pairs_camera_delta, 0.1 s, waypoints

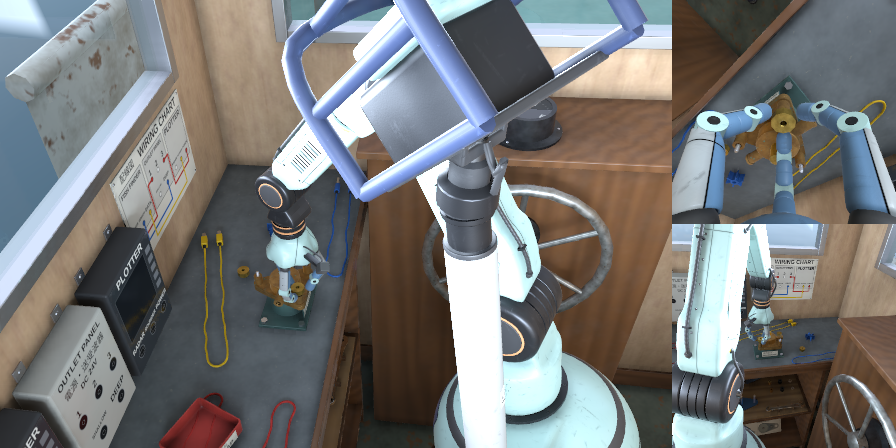R -75 123 1240, 5 76 65, -98 17 -11, 31, tips 0 -23 146, 20 12 146, -20 12 146. Base. Camera 1010, -5 -75 -66

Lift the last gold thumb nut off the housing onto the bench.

position x=+0 y=+0 z=+0 rotation rx=+1.4 ry=+23.1 rz=+20.0 grip=-6 thumb thumb_x=+0 thumb_y=+3 thumb_z=+0 index index_x=-3 index_y=-1 index_z=+0 middle middle_x=+3 middle_y=-1 middle_z=+0 | base forward=+0 left=+0 turn_left=+0.0
